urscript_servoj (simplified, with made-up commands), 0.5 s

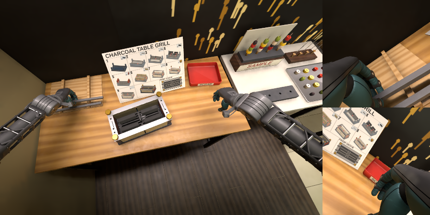R joints 31 61 -49 115 38 -58 41, 519 -264 194, 0 0 -100, 98 18 0, 36, tips 15 21 125, 24 72 125, 7 72 125, -10 41 66. L joints 35 60 -59 74 41 -31 44, 589 497 70, 5 1 -100, -97 -22 -5, 7, tips 15 -36 124, 24 -57 125, 7 -58 125, -10 -41 61. Torso joints 724. Base. Head 1 66. Camera 219 1 825, 40 0 -91, 1 -100 0
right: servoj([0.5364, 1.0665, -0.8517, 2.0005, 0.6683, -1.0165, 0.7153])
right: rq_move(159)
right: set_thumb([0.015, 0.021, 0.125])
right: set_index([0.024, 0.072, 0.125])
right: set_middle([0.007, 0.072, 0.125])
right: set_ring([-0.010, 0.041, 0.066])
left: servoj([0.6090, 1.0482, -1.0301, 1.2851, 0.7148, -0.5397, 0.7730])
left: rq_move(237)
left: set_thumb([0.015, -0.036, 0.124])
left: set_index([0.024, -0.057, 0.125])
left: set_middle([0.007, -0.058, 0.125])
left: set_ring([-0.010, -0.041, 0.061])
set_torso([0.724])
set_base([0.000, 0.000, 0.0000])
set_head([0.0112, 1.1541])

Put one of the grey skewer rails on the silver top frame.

right: servoj([0.5358, 1.0655, -0.8524, 1.9990, 0.6664, -1.0158, 0.7154])
right: rq_move(160)
right: set_middle([0.006, 0.073, 0.125])
right: set_ring([-0.010, 0.041, 0.065])
left: servoj([0.5828, 1.0827, -0.9757, 1.7095, 0.4661, -0.9131, 1.1256])
left: rq_move(255)
left: set_thumb([0.017, -0.056, 0.116])
left: set_index([0.022, -0.047, 0.122])
left: set_middle([0.006, -0.048, 0.120])
left: set_ring([-0.010, -0.042, 0.057])
set_base([0.000, 0.000, 0.0001])
set_head([0.0127, 1.1541])
